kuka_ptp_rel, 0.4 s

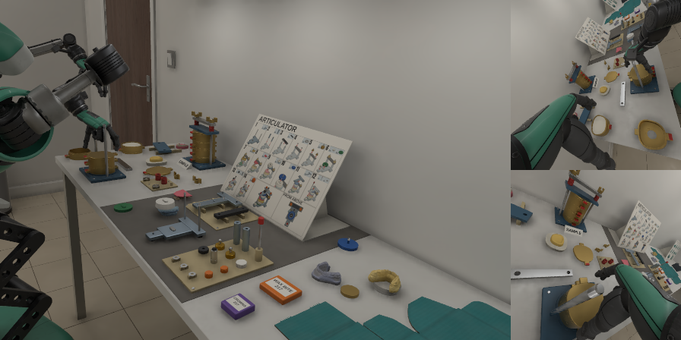R joints 139 17 -114 115 95 -98 147, 445 -63 108, 2 -1 -100, 51 -86 2, 96, tips 15 -12 123, 24 104 125, 6 106 125, -10 40 62, -21 39 58. L joints 126 44 -92 67 128 -84 -47, 597 190 261, -1 0 -100, -25 97 0, 96, tips 15 12 123, 24 -106 124, 6 -106 125, -10 -41 66, -21 -39 59. Torso joints 154. Base. Camera -455 -1295 513, 81 50 -31, 55 -84 6

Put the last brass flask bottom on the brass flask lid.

R: PTP_REL {A1 0.10, A2 0.03, A3 0.14, A4 -0.20, A5 0.10, A6 -0.15, A7 -0.26}
R: GRIP(95.7)
R: SET_ring({ring_x 0.0, ring_y -0.1, ring_z 2.8})
R: SET_little({little_x -0.4, little_y 0.3, little_z 1.1})
